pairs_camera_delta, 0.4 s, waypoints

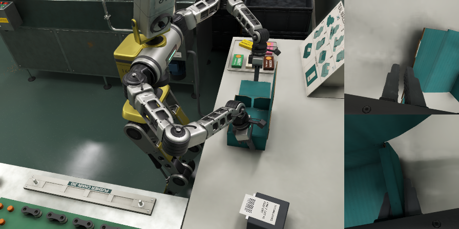R 328 126 1321, 45 70 55, -28 70 -66, 9. L 410 -177 1574, 3 87 50, -29 48 -82, 10. Base. Camera 1072, -11 -70 -70

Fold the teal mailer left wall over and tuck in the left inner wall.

R: position x=+2 y=+2 z=+6 rotation rx=+0.2 ry=+0.3 rz=-0.5 grip=-2 | L: position x=-4 y=+5 z=-11 rotation rx=-5.7 ry=-0.8 rz=+1.7 grip=+2 | base forward=+0 left=+0 turn_left=+0.0
